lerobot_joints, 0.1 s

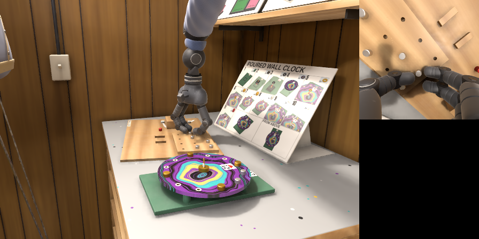R joints 86 11 -108 92 -70 -4 45, 711 97 22, -2 3 -100, -58 81 3, 15, tips 0 -20 159, 15 18 160, -15 18 160. Torso joints 771. Camera 385 -804 337, 29 92 -27, 95 -30 0
{"j1.pos": 85.7, "j2.pos": 10.9, "j3.pos": -108.1, "j4.pos": 91.7, "j5.pos": -69.8, "j6.pos": -3.8, "j7.pos": 45.2, "grip.pos": 10, "thumb_x.pos": 0.0, "thumb_y.pos": -19.6, "thumb_z.pos": 158.7, "index_x.pos": 15.2, "index_y.pos": 18.2, "index_z.pos": 160.4, "middle_x.pos": -15.2, "middle_y.pos": 17.9, "middle_z.pos": 159.9, "t1.pos": 771.3}

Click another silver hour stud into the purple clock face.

{"j1.pos": 85.7, "j2.pos": 10.9, "j3.pos": -108.1, "j4.pos": 91.7, "j5.pos": -69.8, "j6.pos": -3.8, "j7.pos": 45.2, "grip.pos": 6, "thumb_x.pos": 0.0, "thumb_y.pos": -14.6, "thumb_z.pos": 158.7, "index_x.pos": 15.2, "index_y.pos": 13.2, "index_z.pos": 160.4, "middle_x.pos": -15.2, "middle_y.pos": 12.9, "middle_z.pos": 159.9, "t1.pos": 771.4}
